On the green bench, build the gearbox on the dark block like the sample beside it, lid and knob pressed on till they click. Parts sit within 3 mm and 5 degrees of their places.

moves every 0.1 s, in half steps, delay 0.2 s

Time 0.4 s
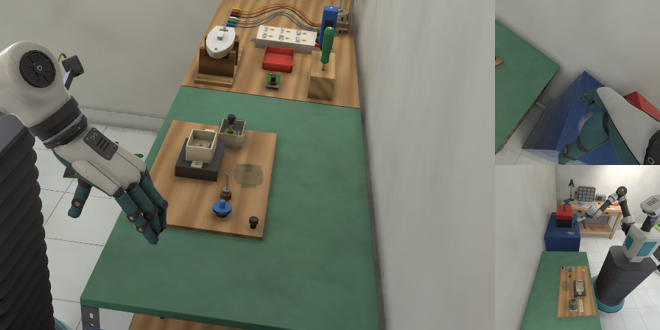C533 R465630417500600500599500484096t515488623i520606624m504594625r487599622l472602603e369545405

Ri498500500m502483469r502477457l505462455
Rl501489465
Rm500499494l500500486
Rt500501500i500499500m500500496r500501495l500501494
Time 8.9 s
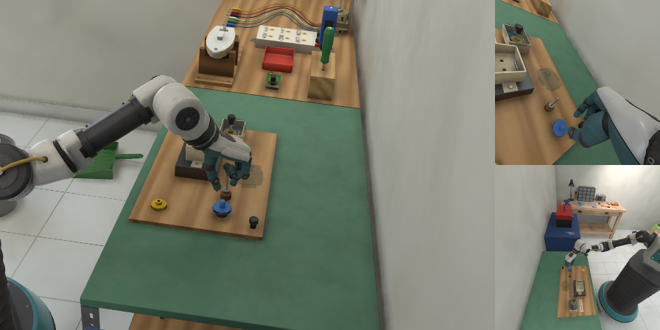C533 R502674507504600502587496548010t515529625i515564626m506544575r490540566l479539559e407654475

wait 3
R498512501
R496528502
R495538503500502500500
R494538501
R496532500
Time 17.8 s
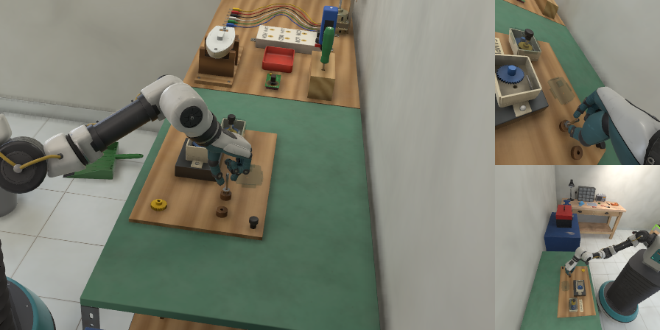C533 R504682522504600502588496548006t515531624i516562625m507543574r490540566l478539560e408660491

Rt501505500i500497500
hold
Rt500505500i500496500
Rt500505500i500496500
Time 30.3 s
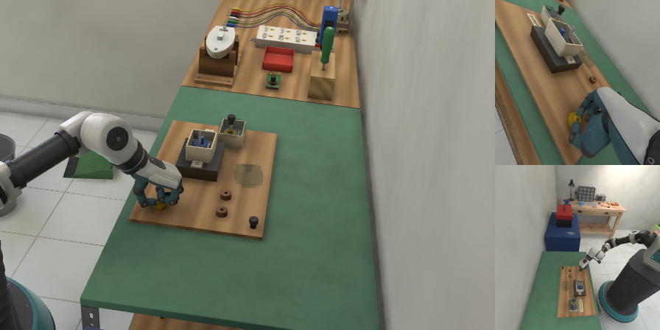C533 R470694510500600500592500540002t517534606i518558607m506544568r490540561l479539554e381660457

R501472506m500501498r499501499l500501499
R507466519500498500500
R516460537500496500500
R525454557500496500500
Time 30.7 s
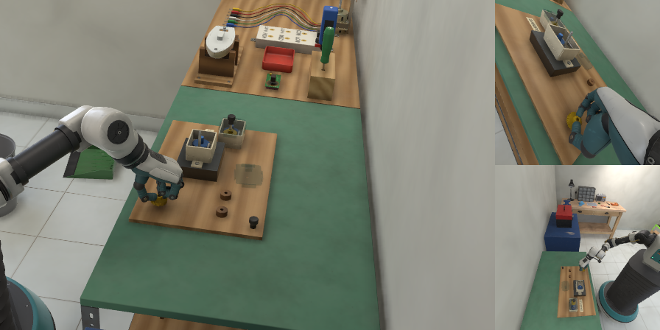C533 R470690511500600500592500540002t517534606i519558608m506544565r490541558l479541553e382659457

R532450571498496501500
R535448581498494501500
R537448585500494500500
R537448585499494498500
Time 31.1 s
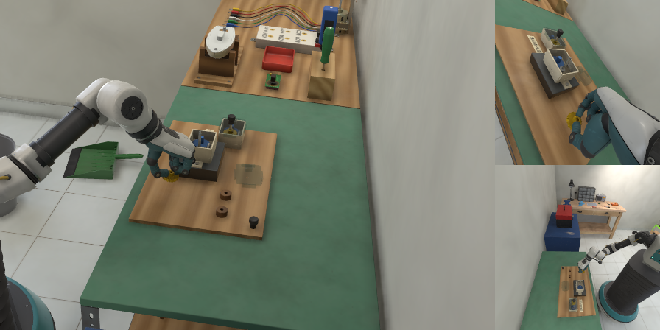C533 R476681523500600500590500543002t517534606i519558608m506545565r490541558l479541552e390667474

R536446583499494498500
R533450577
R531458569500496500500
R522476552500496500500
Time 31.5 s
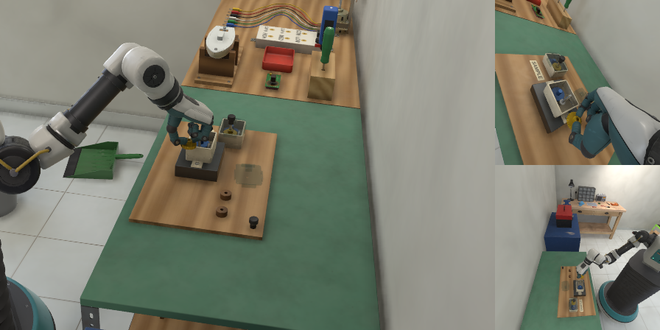C533 R482673538500600499589501546002t517534606i519558608m506545565r490541558l479541552e400668502

R512496532
R504506516
hold
R498498501
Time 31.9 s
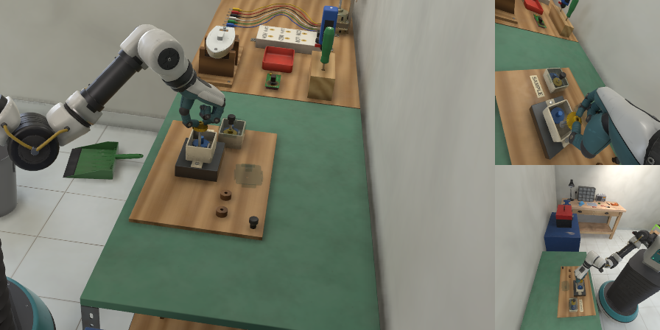C533 R488668549499600499587501549002t517534606i519558608m506545565r490541558l479541552e405664517

hold
hold
R496498502499500494500
R496500500499500489500
R496504500499500489500
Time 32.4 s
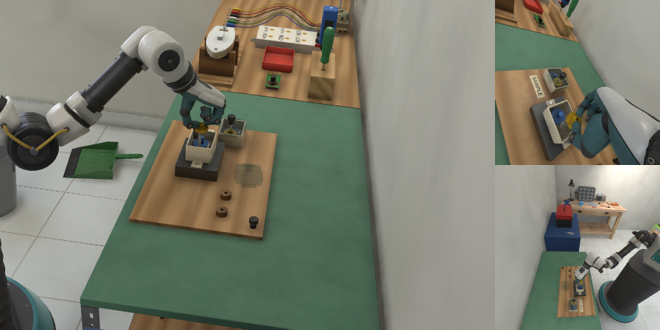C533 R488669550500600500588500548002t517534606i519558608m506545565r490541558l479541552e405664518

R497506499501500493500
R498506501
R498506501
R498502501
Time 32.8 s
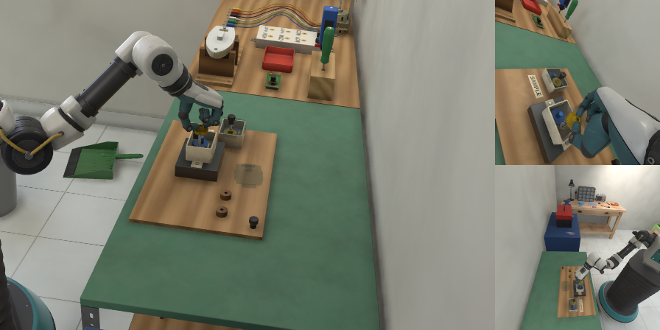C533 R488670549506600499587495548002t517534606i519558608m506545565r490541558l479541552e402666517

hold
hold
hold
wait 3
R496496500
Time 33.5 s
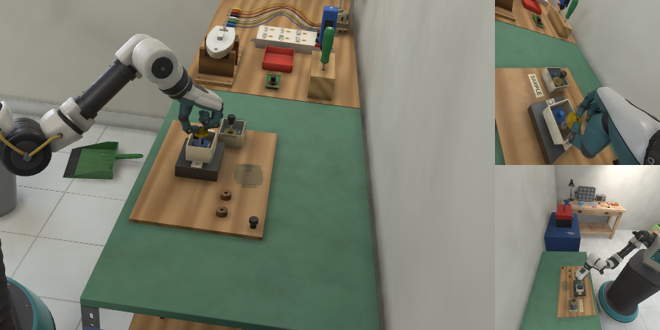C533 R488671549506600500587495548002t517534606i519558608m506545565r490541558l479541552e401667517

Rt501503499i500495497r500501499
hold
R498496501
R498498501
R498508501
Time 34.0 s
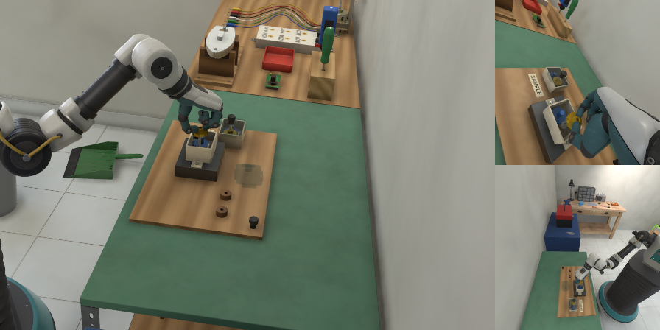C533 R488671549506600500587495548002t518534606i518558608m506545565r490542557l479541552e401667517

R498520501
R496526502
R496526502
R496520500
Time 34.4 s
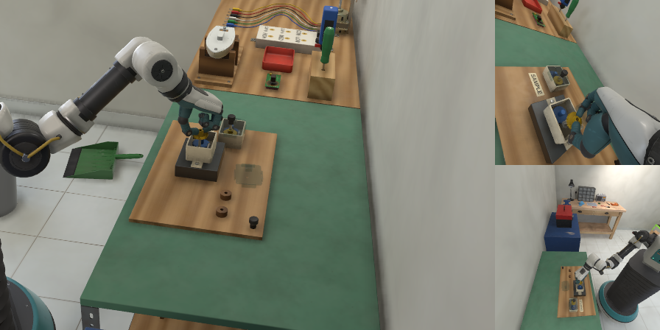C533 R488674549506600500587495548002t518534606i518558607m506545565r490542557l479541552e400668516

R497514499499500498500t500502499i501497498
R498506501t500501500i500499500
R498502501t500499500i500501500
R498498501t500496501i499503500
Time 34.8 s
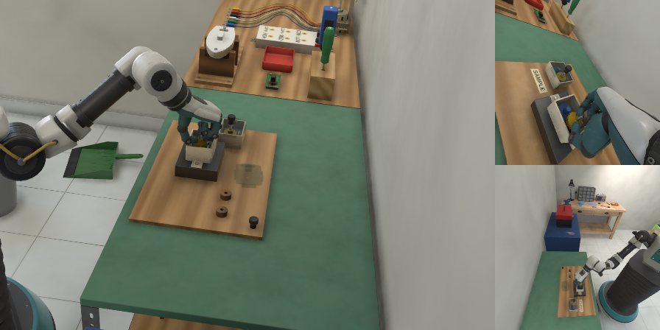C533 R488678549506600500587495548002t518534606i518557607m506545565r490542557l479541552e398669516

Rt500496501
Rt500497501i500502500
Rt500497500
hold
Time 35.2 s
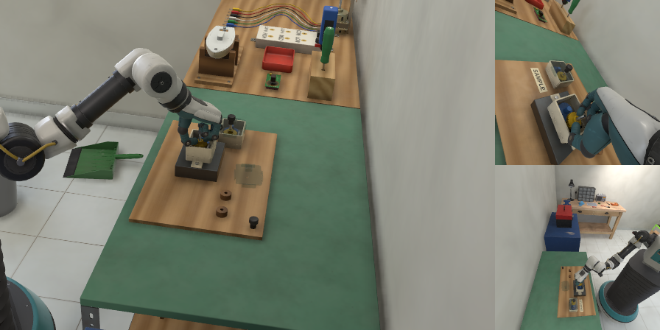C533 R488679549507600499587494548006t518532606i518560608m506545565r490542557l479541552e398669516

R496488500t500497500
R496470500
R498442501t500499501i499501500m500500501r500500501l500500501
R500420500t500501500i500502500m500499505r500500502
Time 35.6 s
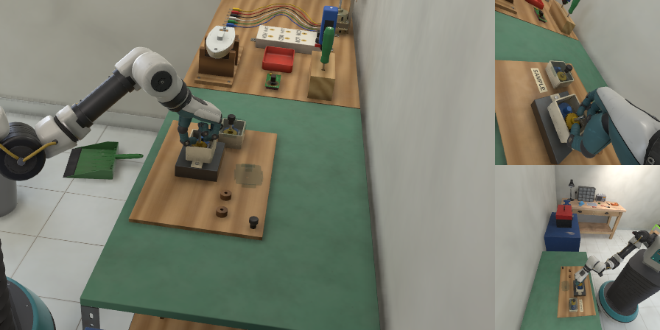C533 R488678549506600499587495549009t518529606i518561608m506545565r490542557l479541552e398669516

R513432500501508502500t500499500i500504500m500500506r500498506l501497503
R538474496502520504500m500500506l501497504
R558516495502530504500m500500505r500500504
R566536493502534504500r500500502
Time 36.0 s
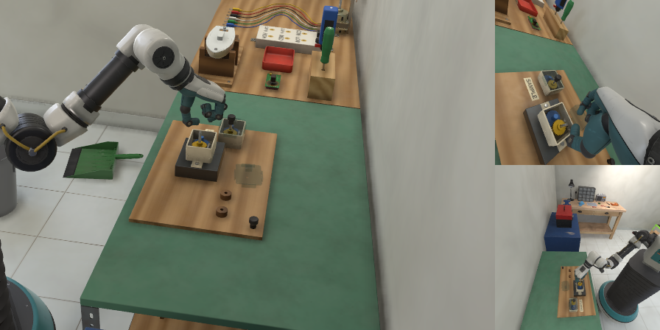C533 R490666549506600500589495545010t518529606i518564608m506544570r490541561l479539555e404665518

R566544493502536504500t499500500r500500502l500500502
R568546492500536504500r500500502
R563544492499534503500r500500502
R560542494501532502500l500501501
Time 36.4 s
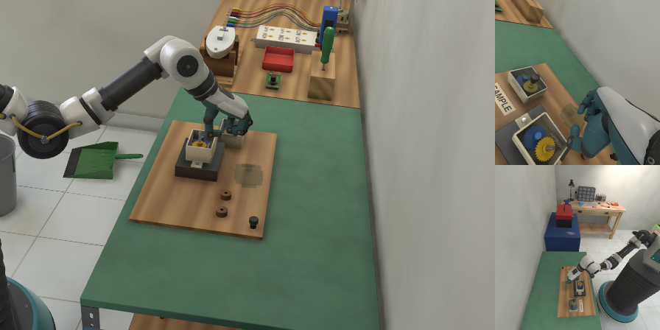C533 R504674548502600500597498523012t518528606i518565608m506544574r490540565l479538558e409659522

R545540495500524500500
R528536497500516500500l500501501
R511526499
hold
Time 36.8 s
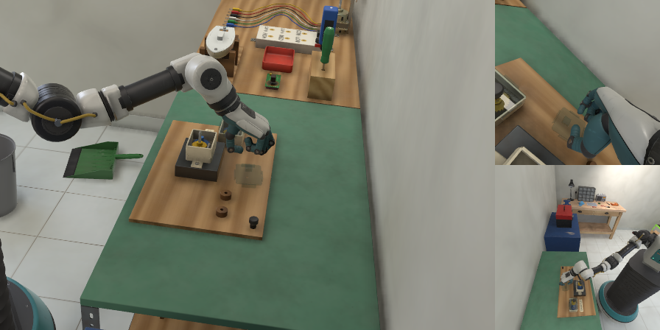C533 R515683546499600500600501503011t517528606i518565608m506544574r490540566l478539559e414652526

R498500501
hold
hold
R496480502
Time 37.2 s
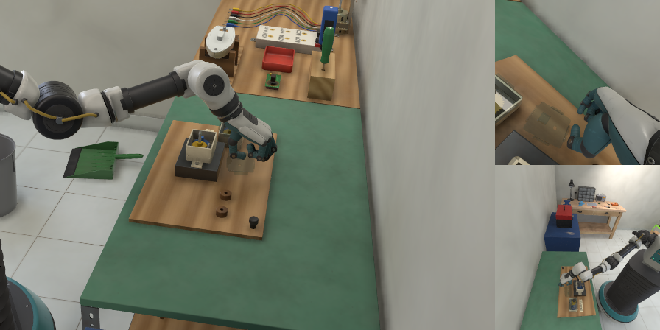C533 R516686546500600500600500501011t517528606i518565608m506544574r490540566l478539560e415651527

R496466502
R498470501
R497488499
hold
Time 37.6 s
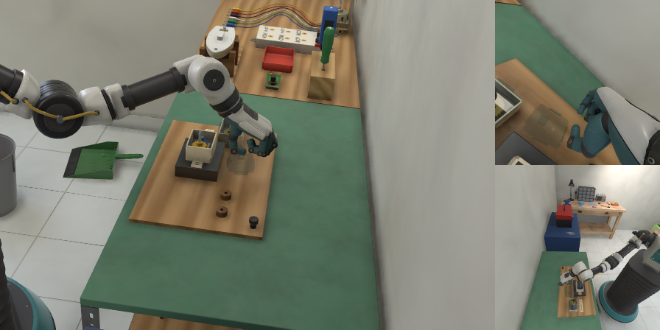C533 R516682546500600500600500501011t517528606i518565608m506544574r490540566l478539560e415650527

hold
Rt500500501i499501502
Rt501494509i498509511
Rt502479517i497524517
Rt501469516i498532513
Rt498468507i500526504
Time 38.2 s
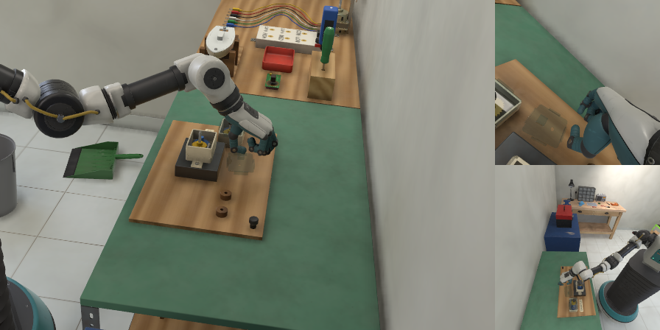C533 R516682546500600500600500501014t517527609i517568612m506544574r490540566l478539560e416650527

Ri501516498
Rt497490498
hold
hold
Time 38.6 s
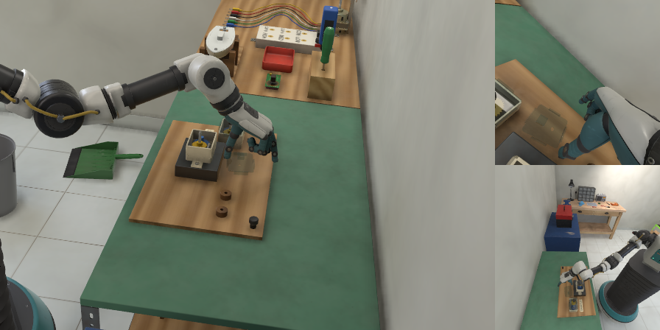C533 R516682546500600500600500501067t517491624i515602624m506544574r490540566l478539560e416650527

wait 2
R496488502
R496478502
R495470507
R494470510t500511501i499490502
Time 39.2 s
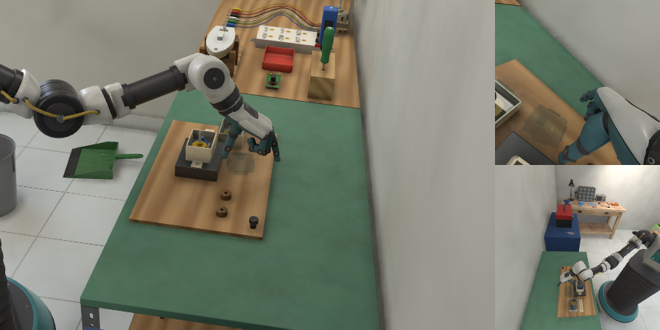C533 R516682546500600500600500501072t515488623i515606623m506544574r490540566l478539560e416650527

R491468518t500517502i499481502
R489466526t500516501
R484470535t500513500i500488500
R482478539t500511500i500488500
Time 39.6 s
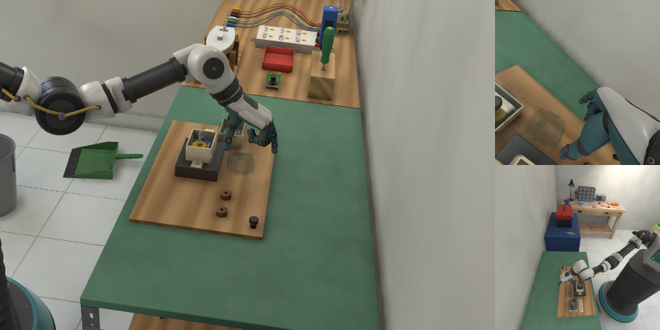C533 R516677548500600500600500501063t515494624i515600625m506544574r490540566l478539560e416649529

R482494539t500512500i500488500
R484508535500498500500t500511500i500488500
R488522524t500509500i500488500
R493528513t500509500i500495500
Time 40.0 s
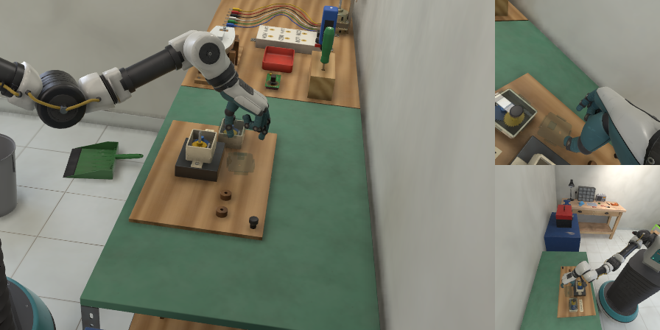C533 R513672555500600500600500501033t515513625i515578625m506544574r490540566l478539560e415648534

R496528505t500509500i500494500
R497524504t500501499i500495499
R496516502t500504498i501490498m500500498r500500497l501500498
R496510502t500501500i500498500m500500501r500500499l501500500
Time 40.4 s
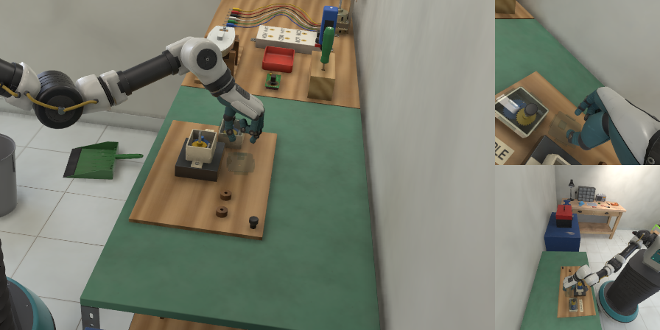C533 R511678559499600500600501502018t515523625i515569626m506544574r490540566l478539560e413649535

R497504499t501506500i501497500m500500499r500500499l500500499
Rt501506499i501497499m500500497r500500497l500500498
Rt500499500i500501500m500500501r500500501l500500501
Rt499498501i499504501m500500502
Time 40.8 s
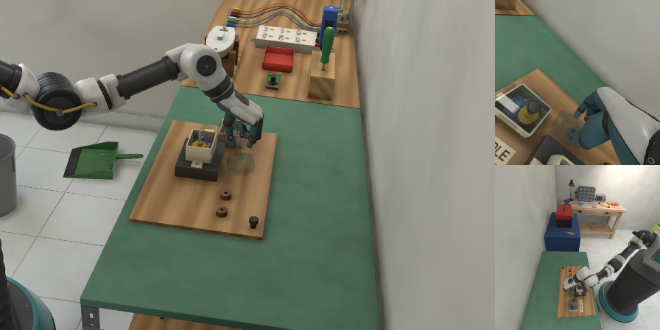C533 R511681559500600500600500502011t515527624i515563625m506544573r490540565l479539559e412650535

Rr500500502
R498504501r500500501
R498520501
R496532502
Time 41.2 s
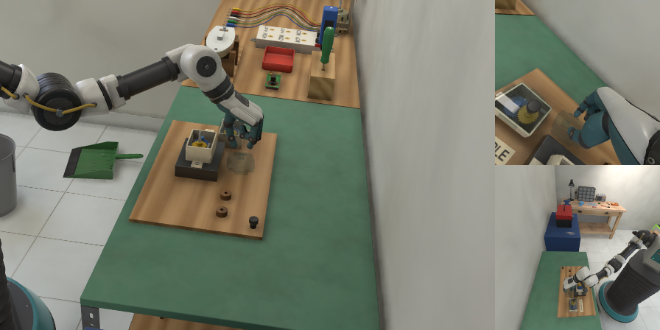C533 R511682559500600500600500502011t515528624i515564625m506544574r490540565l479539559e412650535

R496532500
R496522502
R497508499
hold
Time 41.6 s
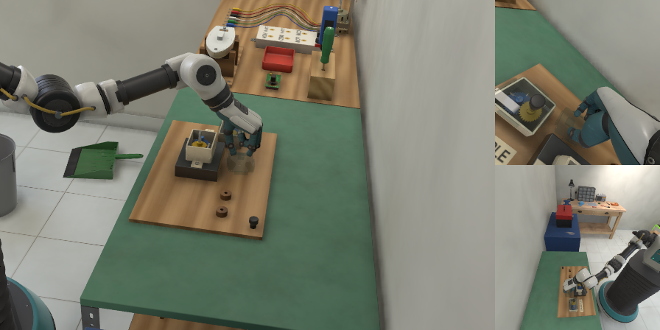C533 R511688559499600500600501502011t515528625i515565626m506544574r490540566l479539560e411652535

Rt500506500i500495500
hold
Rt500506500i500494500
Rt500501500i501493500
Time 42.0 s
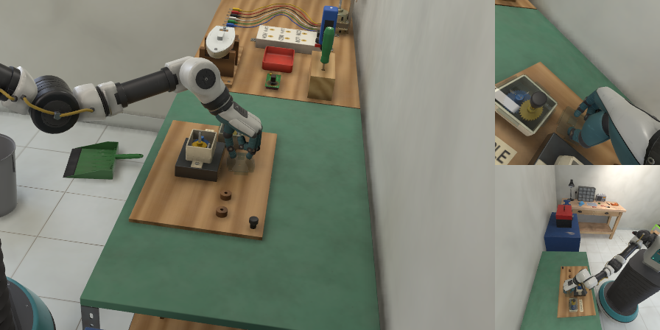C533 R511689559500600500600500502010t515529625i515565626m506544574r490540566l479539560e411652535

Ri501494500
Rt501504499i501496499
Rt501510497i501494497m500500499r500500499l500500499
Rt501514496i502490496m500500497r500500497l500500497
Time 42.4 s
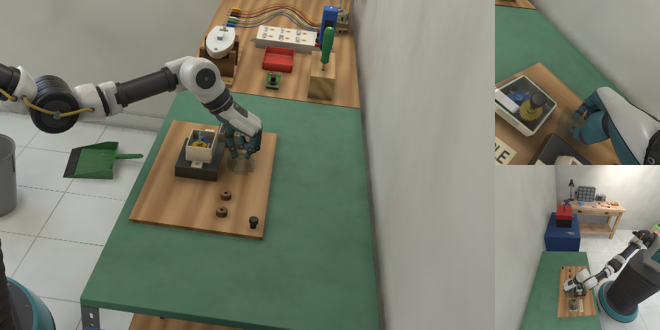C533 R512688559500600500600500502006t515531625i516560627m506544574r490540566l479539560e411652535

Rl501500497
R496500502m500500497r500500497
Rm500500497r500500497l501501498
Rm500500497l501500498
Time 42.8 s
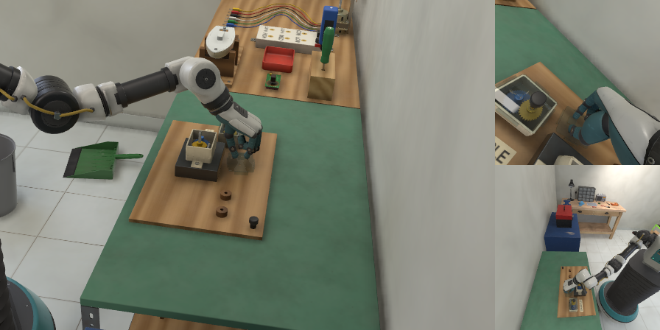C533 R511689559500600500600500502004t515533625i516559626m506544572r490540564l479539557e411652535

Rm500500497r500500497l500500498
Rm500500497r500500497l500500498
R496496502
R496490502m500500497r500501498l500501498
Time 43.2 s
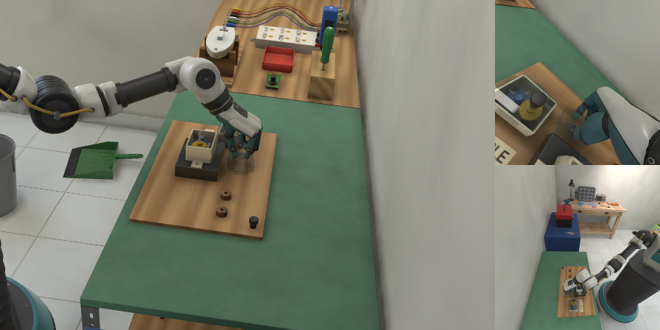C533 R511689559500600500600500502004t515533625i516559626m507544568r490540561l479539555e411652535

R503484501
R513476498499498498500i501489497m500500497r499501498l500501498
R520482494499496498500
R520500494500496500500
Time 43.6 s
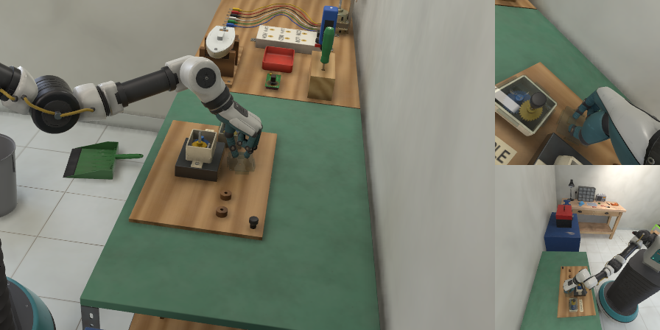C533 R511688559500600500600500502003t515533625i516559626m507544565r491540558l479540553e411651535

R514512497500496500500m500501499r500502499l500501499
R506512499
R500506500t501506498i501494498r500501500
Rt500501500i500501500m500499501r500499500l500499501
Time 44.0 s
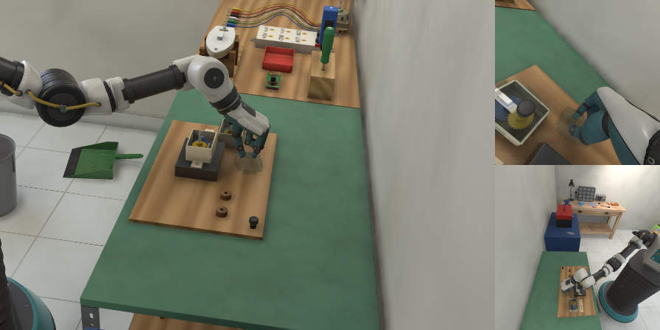C533 R516688558500600500600500505004t515533625i516559626m507545563r490541556l478541551e415647534

R496500500t500498500i500503500
Rt500496500i499504500r500499500
Rt500494500i499507500m500500502r500499502l501500502
Rt500494500i499507500m500499505r500499506l501499504
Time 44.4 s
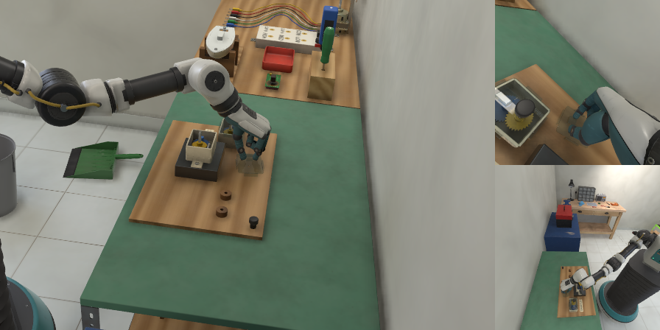C533 R516689558500600500600500505005t515532625i516560626m507544563r490542556l478541551e415647534

Rm500499504l500499503
Rt500496500m500500507l501498503
Rr500500502l501498503
Rm499500505r500500502
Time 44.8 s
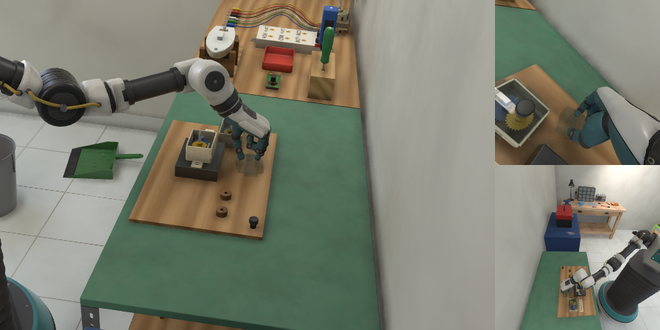C533 R516689558500600500600500505012t515527624i515566625m507543567r490540561l478540555e415647534

Rt501500500i500501500m499500503r500500504l500501503
Rt501506499i501496499m500500501r500500502
Rt501511498i501491498m500500497r500501499l500501499
R496494500t501511498i501489498r500500497l501500497
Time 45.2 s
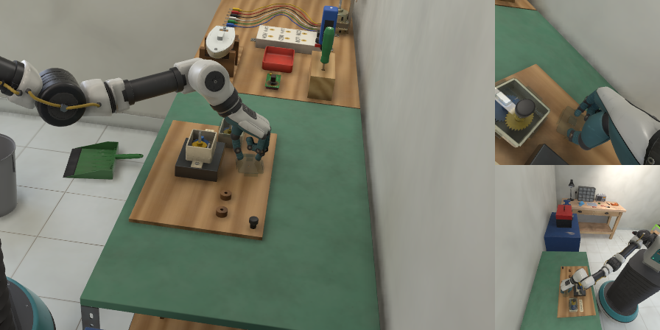C533 R516689558500600500600500505015t515525624i515567625m506543573r490540564l479538558e415647534

R496474500m500500497r500500497l501500497
R496450502t500505499m500500497r500500497l501501498
R498440501t500503499i500497499m500500497r500500497l500500498
R498446501t500502500i500498500m500500497r500500497l500500498
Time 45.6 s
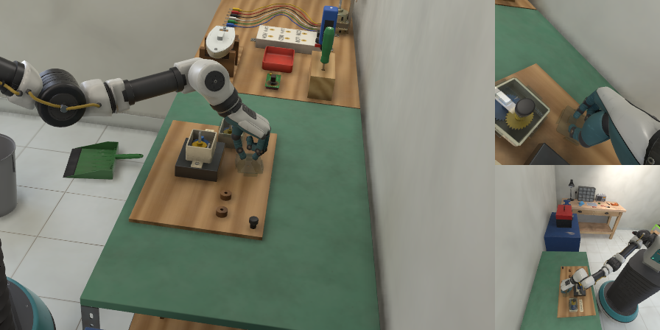C533 R516688558500600500600500505004t516533623i516560624m506543570r490540563l479539556e415647534

R497466499t500501500i500499500m500501498r500501498l500501498
Rt500500501i500501500m500501500l500501500
Rt500501500i500499500m500500502r500501501l500500501
Ri500499500r500500502l500499502
